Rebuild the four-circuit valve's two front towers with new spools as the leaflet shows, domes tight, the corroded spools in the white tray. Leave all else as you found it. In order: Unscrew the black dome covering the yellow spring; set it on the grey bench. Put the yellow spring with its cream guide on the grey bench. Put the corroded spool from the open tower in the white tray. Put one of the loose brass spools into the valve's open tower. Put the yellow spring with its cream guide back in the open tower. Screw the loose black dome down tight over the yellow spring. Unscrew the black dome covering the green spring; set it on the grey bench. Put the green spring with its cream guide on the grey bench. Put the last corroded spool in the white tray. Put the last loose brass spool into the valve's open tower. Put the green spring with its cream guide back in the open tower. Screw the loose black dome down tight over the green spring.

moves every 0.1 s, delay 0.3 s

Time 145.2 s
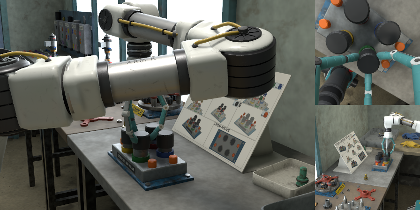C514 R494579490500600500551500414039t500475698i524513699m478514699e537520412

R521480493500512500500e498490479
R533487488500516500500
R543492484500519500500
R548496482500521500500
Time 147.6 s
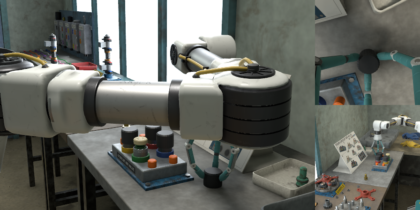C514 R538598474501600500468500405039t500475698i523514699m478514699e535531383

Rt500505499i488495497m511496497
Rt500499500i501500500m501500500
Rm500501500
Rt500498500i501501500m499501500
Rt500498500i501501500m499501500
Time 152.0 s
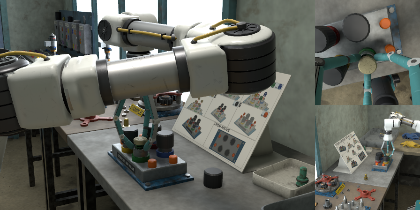C514 R494585490501600500468500405025t500481699i516510699m483509698e537519411

R498474501t500508498i490494497m510494497
R500469498e497483493
R504469494e497483487
R513475484m510494497e497489475
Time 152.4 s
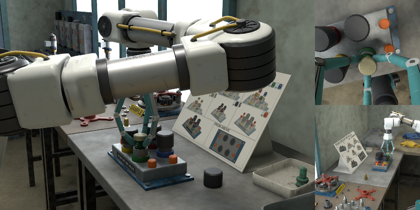C514 R494581491501600500467500405023t500482698i515509699m484509698e537517411

R524483472e498500459
R534490461e497508444
R541495453e494514436
R541499453e491515436
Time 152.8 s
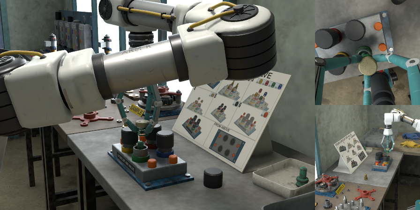C514 R498572486501600500468500405023t500483698i515509699m484509698e536512404

R538502456
R531510463
R524521472
R516536482
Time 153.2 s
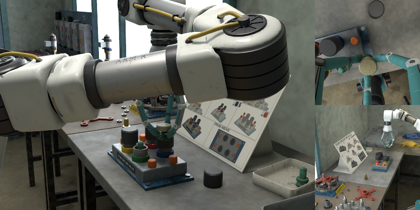C514 R512572471500600500468500405023t500483698i515509699m484509698e533516384

R509550490
R503555496e498529487
R500552498e498526491
R498541500e498520493
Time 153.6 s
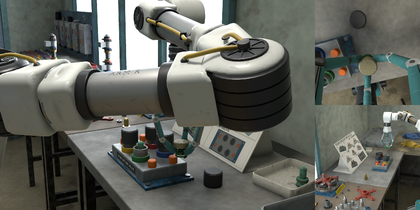C514 R519582463500600500467500405023t500483698i515509699m484509698e531524374

R498529500500500500500
R498517500
hold
R499502501
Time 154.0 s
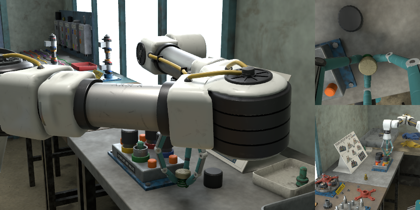C514 R519598462500600500468500405023t500483698i515509699m484509698e531532372

hold
hold
hold
Rt500507498i489494496m511495496
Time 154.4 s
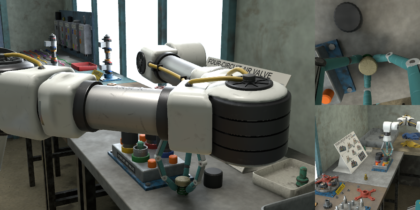C514 R519600462500600500468500405023t500483698i515509699m484509698e531533372

Rt500503499i494497498m505497498
Rt500500501i500500501m500499500
Rt500499500i501500500m499500500
Rt500499500i502501500m499501500
Rt500498499i502501499m498501500
Rt500497500i502501500m498501500
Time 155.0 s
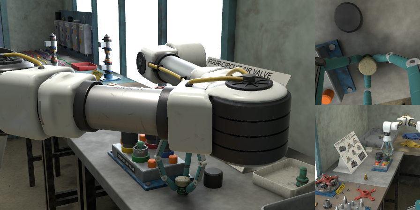C514 R519600462500600500468500405025t500481699i516510699m484509699e531533372

Rt500492500i507504500m493504500
Rt500492501i507504501
Rm495503501
Rm497502501
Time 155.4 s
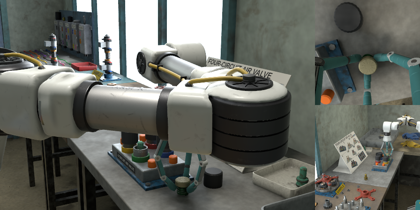C514 R519600462500600500468500405030t500478699i518511699m481511699e531533372

R499491500t500499500
R499476500
R499459501t500499500i501500500
R498445501
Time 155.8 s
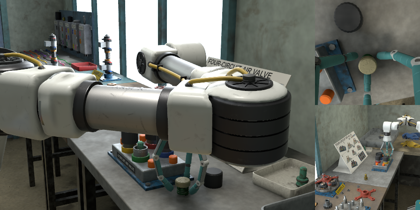C514 R519600462500600500468500405045t500471700i525514700m475515700e531533372

R494441504e500470506
R490446509
R483458517
R477473525
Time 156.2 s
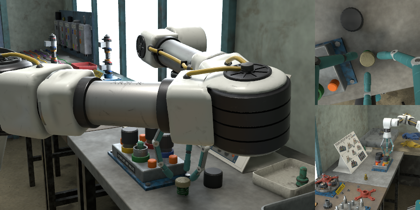C514 R519587462500600500467500405046t500470699i525514700m474515700e531525373

R469485534
R462493542
R457497546e509487556
R456500548e506486558
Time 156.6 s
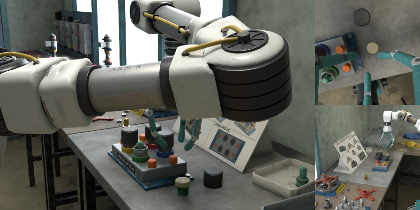C514 R514574468500600500468500405046t500470699i526514700m474515700e533518383

R460504542
R469509533
R479516521
R489523510
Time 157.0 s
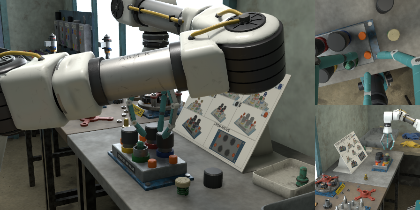C514 R502573481500600499468499405046t500470699i526514700m474515700e536514399

R495524504
R498522501
R499515500
hold
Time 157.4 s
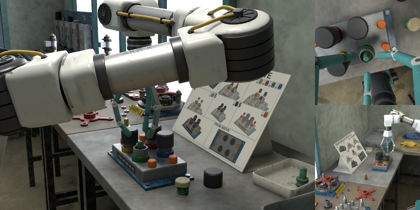C514 R494579491500600499467499405046t500470699i526514700m474515700e536516411

hold
hold
hold
Rt500506500i495497500m505497500
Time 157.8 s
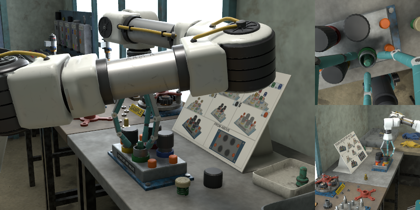C514 R494584490500600500468500405046t500470699i526514700m474515700e537519411

Rt500511500i490495500m510494500
Rt500512500i489494500m511494500
Rt500512500i489494500m511494500
Rt500503499i496497499m504497499
Rt500510497i488493496m512493496
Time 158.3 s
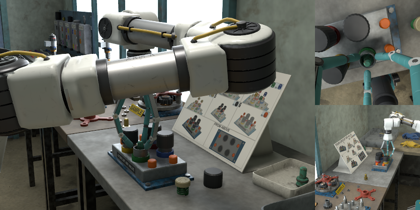C514 R494584490500600500468500405026t500481700i517510700m483510700e537519411

Rt500503500i498499500m503498500
Rt500507498i491495497m509495497
Rt500513495i482490492m518490492
Rt500519492i474485487m525485487
Ri475486488
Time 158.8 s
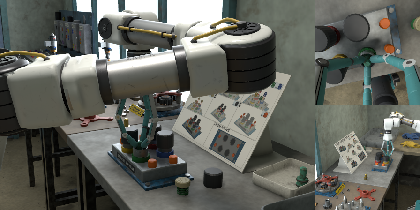C514 R494584490500600500468500405010t500488698i510506699m490506699e537519411

R498498501
R498496501
R498492501
R498486500
R499479500
R499474500
R499468501
R498471501e497484497
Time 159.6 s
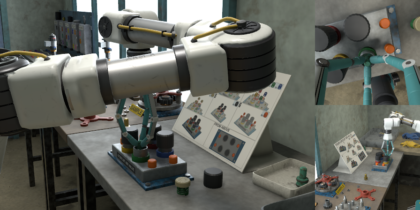C514 R494582490500600500468500405010t500489698i510506699m490506699e537517411

R498479501e498489497
Re499495497
R499500500
hold
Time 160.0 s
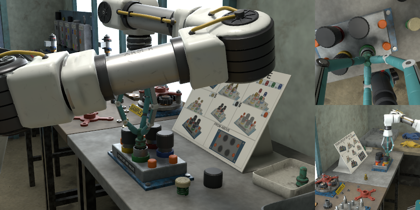C514 R494573491500600500468500405010t500489698i510506698m490506699e536512411

hold
R500489500
R504478499500502500500
R515475495500503500500
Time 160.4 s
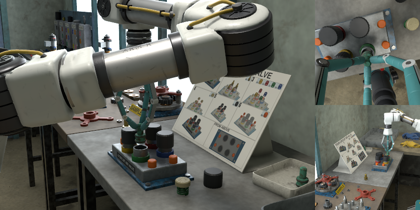C514 R494573491500600500468500405010t500489698i510506698m490506699e536512411

R527480491500505500500
R542488486500506500500
R553494483500508500500e500509463
R560497481500509499500e499510462
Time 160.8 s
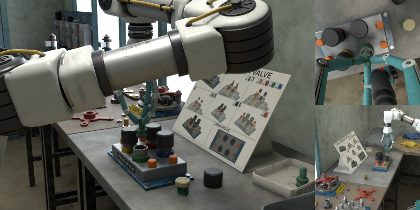C514 R497567490500600500466500406010t500489698i510506698m490506699e535510407

R563498480500509499500
R563498479500509499500
R563498479500509499500
R563499479500509499500
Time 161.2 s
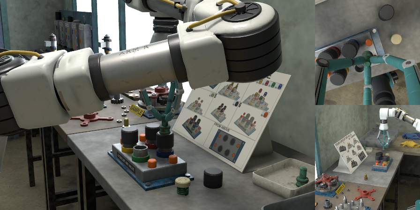C514 R515565484500600500457500410010t500489698i510506698m490506699e535512396

R564499480500509499500e498510482
R563499480499508499500i476485488m524487488e498506486
R563498480499509499500e498504489
R563498480500509499500
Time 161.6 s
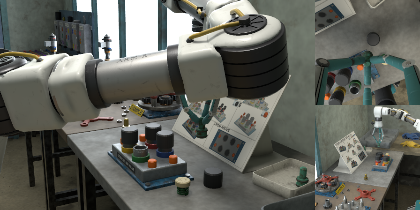C514 R537565477499600500448500415010t500489698i510506699m490506699e534517388

R563498479500509499500
R562500480500508499500
R558503481500508499500
R545509486500507499500
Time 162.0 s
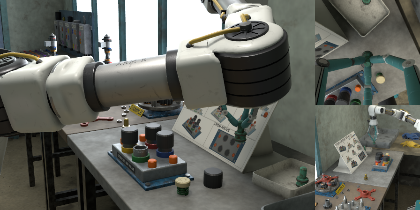C514 R559565470499600500439500421010t500489698i510506698m491506698e534518385

R532515489500506499500
R517525494500505498500e501511497
R507534498499505499500e500514495
R501538499499505499500e500515494
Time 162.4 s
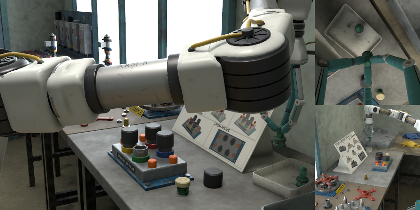C514 R577567464499600500432500426010t500489698i510506698m491506698e534520386

R499534501500504499500
R498523501
R498510501
hold
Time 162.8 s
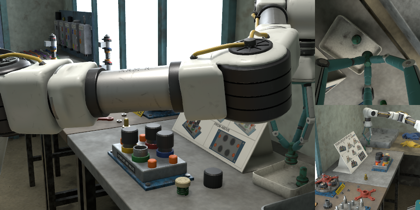C514 R581579463500600500428500430010t500489698i510506698m491506698e535524385

R498499500
Rt500517494i475486488m523485489
hold
R499502500
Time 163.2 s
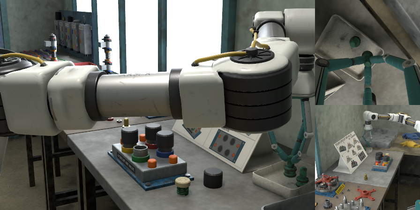C514 R581584463500600500427500431010t500489698i510506698m491506698e535526384

R499510500
R499517500
R499520501
R498518501
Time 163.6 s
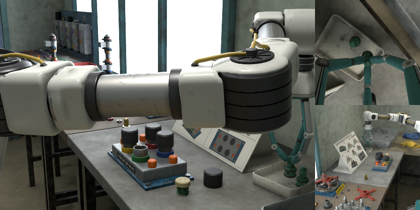C514 R581584463500600500427500431010t500489698i510506698m490506699e535526384

R498514500
R499509500
hold
hold
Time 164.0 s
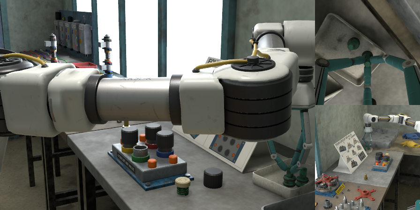C514 R581591463500600500427500431010t500489698i510506698m490506699e535530383

hold
hold
Rt500509497i487492495m512493495
Rt500499500i500500501m500500501
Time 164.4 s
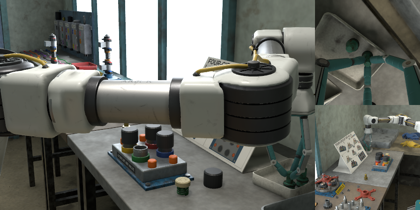C514 R581593463500600500427500431010t500489698i510506698m490506699e535530383

Ri501500500m499500500
R498499500t500499500i501501500m499501500
Rt500499500i501501499m499501499
Rt500498500i502501500m498501500
Rt500493500i505503500m495503500
Ri505503500m495503500
Rt500496501
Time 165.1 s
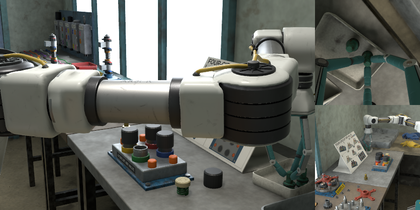C514 R581593463500600500427500431015t500486699i512507699m488507699e535530383

hold
R499490501i501500501m499500501
R499474501500499500500
R497458503500498500500e501484507
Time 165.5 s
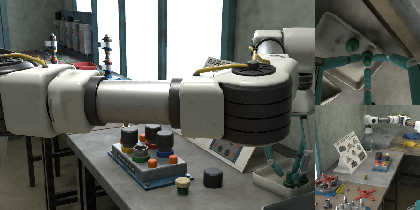C514 R581593463500600500427500431027t500479699i517510699m483510699e535530383

R493448505500497500500e501479509
R487451511500496500500e501479511
R480462518500496500500e502484514
R471476528500496500500e503488518
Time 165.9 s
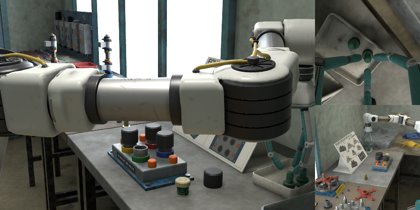C514 R581585463500600500428500430028t500480699i518510700m482510700e535526385

R463488537500496500500
R456494545500495500500
R452498549500494500500
R450499552500494500500e504495534
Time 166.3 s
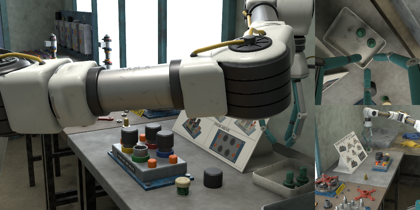C514 R574573470500600500431500427028t500480699i518510700m482510700e535521390

R450499552500494500500
R450498552500494500500
R451499552500494501500
R451499553500494501500
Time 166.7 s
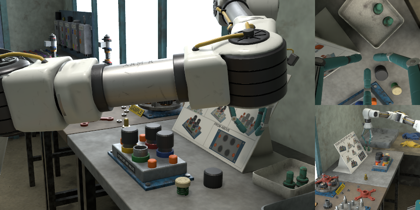C514 R558573486501600500436500423028t500480699i518510700m482510700e537519401

R451499553500495500500e497496548
R451499553500495500500e494494549
R451499553500494500500e491493550
R451499553501494500500
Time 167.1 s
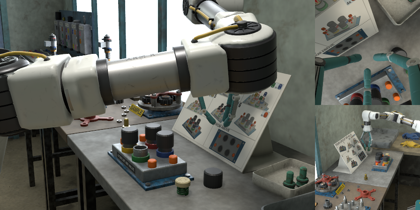C514 R542572504500600500442500419028t500480699i518510700m482510700e537518417

R451499553501494500500
R451499553501494500500
R451499553500495500500e480498554
R451499553500494500500e477498553
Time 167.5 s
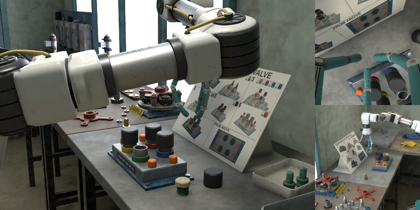C514 R526572522500600500447500415028t500480699i518510700m482510700e533515435

R451499552500494500500e473497553
R451499552501494500500e470498553
R451499553501495500500e466498552
R451499553501495500500e462499552
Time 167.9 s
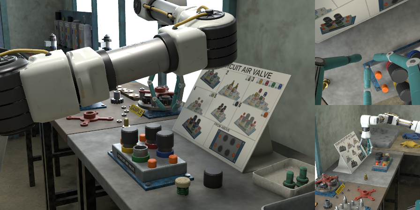C514 R510572540500600499453500412028t500480699i518510700m482510700e525514454

R451499553500494500500e456499552
R454501549500494500500
R459504543501495500500
R467513534501496500500
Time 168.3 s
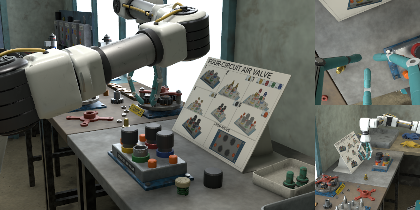C514 R494572558500600500459500409028t500480699i518510700m482510700e512513472

R476526525501496500500
R484535516501496499500
R491538509e496520508
R496531503501498500500e501516503
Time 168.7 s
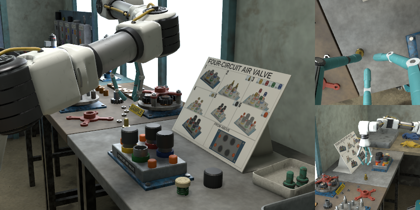C514 R481575572500600499464499407028t500480699i518510700m482510700e500516484

R498518500
hold
hold
hold
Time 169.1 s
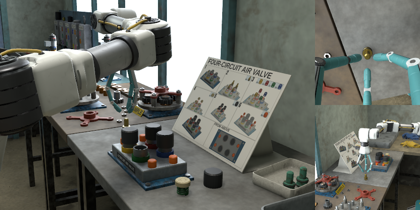C514 R478587575500600500468500405028t500480699i518510700m482510700e499521486

hold
hold
R500499499
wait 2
R501506499
R502513500
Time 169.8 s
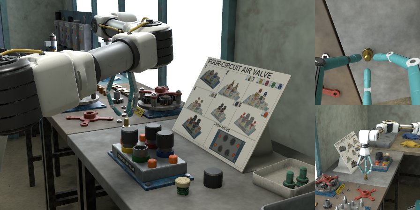C514 R479588575500600500468500405028t500480699i518510700m482510700e500522485

R501516500
R500513500
R499508499
hold
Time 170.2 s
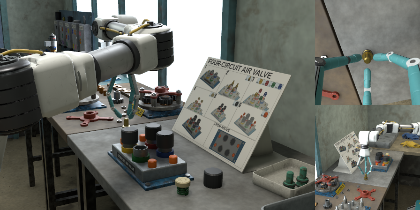C514 R479591575500600500468500405028t500480699i518510700m482510700e500524485

hold
hold
hold
Rt500505500i495497500m505497500
